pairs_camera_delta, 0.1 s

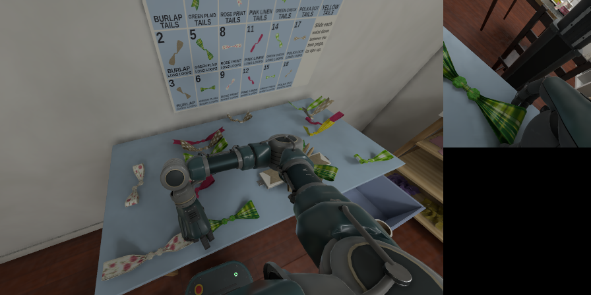R -60 260 486, 0 66 75, 47 67 -58, 56, tips 15 8 125, 23 79 126, 7 80 126, -10 40 66, -22 39 60. Base. Head -17 49. Camera 1408, 0 -66 -75

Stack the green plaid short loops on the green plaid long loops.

grip=-2 thumb thumb_x=+0 thumb_y=+0 thumb_z=+0 index index_x=+0 index_y=-5 index_z=+0 middle middle_x=+0 middle_y=+0 middle_z=+0 little little_x=+0 little_y=+0 little_z=+0 | base forward=+0 left=+0 turn_left=+0.0
